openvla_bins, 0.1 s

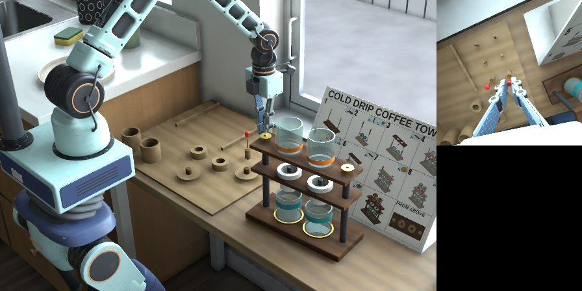R 132 -49 1973, 4 85 53, 61 40 -69, 12. Base. Camera 1881, -4 -85 -53

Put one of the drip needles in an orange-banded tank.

129 120 117 128 128 128 1 128 128 128
